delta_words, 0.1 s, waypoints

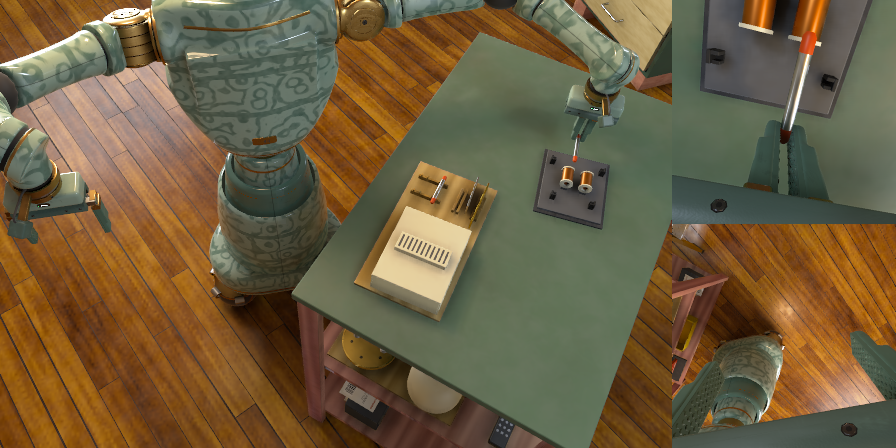R -443 864 551, 0 100 0, -98 0 -19, 110. L 571 1052 938, 1 100 -1, -95 1 33, 9. Base. Camera 2014, 1 84 55, 100 -1 0

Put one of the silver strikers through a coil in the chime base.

R right 0 L right 3 down 15 away 14 tipnear 1 cw 1 close 1 B500501500
